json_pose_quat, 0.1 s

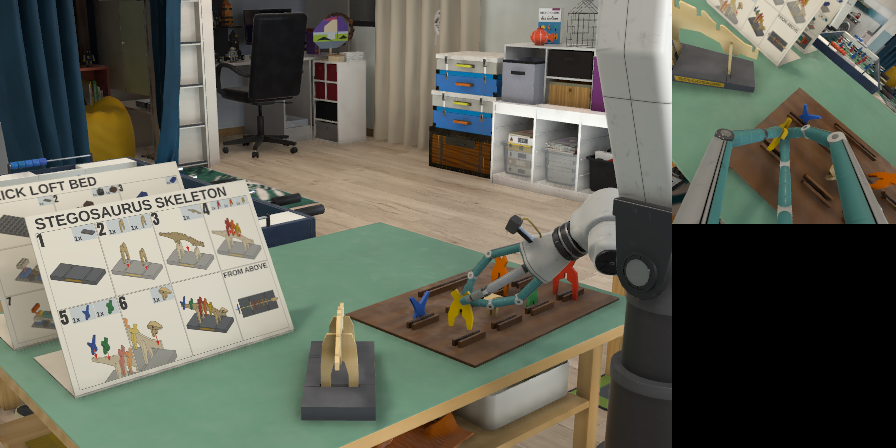R 434 -90 853, 74 31 -60, 39 -92 1, 0, tips 0 -8 197, 3 4 197, -4 4 198. Base. Camera -576 866 1377, 80 -54 -27, -56 -83 -1
{"arm": {"position": [0.434, -0.090, 0.853], "rotation": [0.088, -0.876, -0.181, -0.438], "gripper": 0.000, "thumb": [0.000, -0.008, 0.197], "index": [0.003, 0.004, 0.197], "middle": [-0.004, 0.004, 0.198]}, "base": [0.000, 0.000, 0.000]}

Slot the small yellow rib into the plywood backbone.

{"arm": {"position": [0.443, -0.040, 0.886], "rotation": [0.109, -0.865, -0.233, -0.432], "gripper": 0.058, "thumb": [0.000, 0.025, 0.181], "index": [-0.033, -0.023, 0.172], "middle": [0.033, -0.024, 0.171]}}
